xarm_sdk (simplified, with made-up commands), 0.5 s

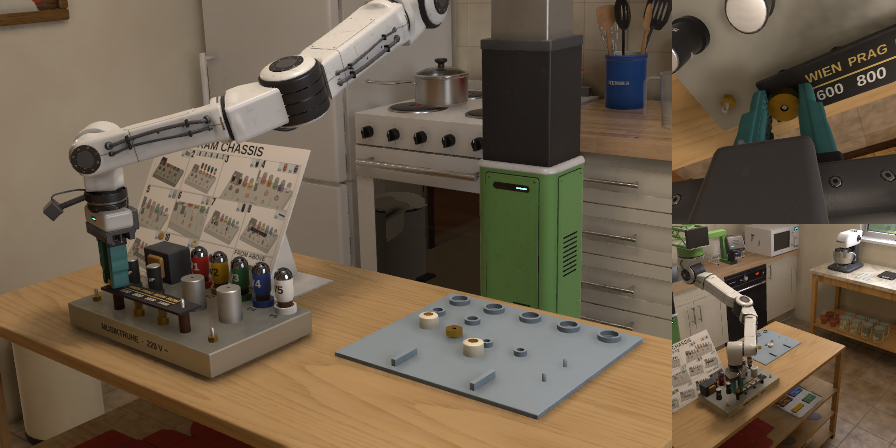R 876 -227 101, 0 0 -100, 25 97 0, 26. Base. Camera 1754 1078 608, -71 -65 -27, -66 75 -5
arm.set_servo_cartesian([875.8, -227.2, 100.6, -179.9, 0.1, 165.7])
arm.set_gripper_position(232)
base.move(0.0, 0.0, 0.0)

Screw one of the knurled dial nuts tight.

arm.set_servo_cartesian([875.3, -226.3, 113.4, -179.9, 0.1, 165.1])
arm.set_gripper_position(330)
base.move(0.0, -0.1, 0.0)
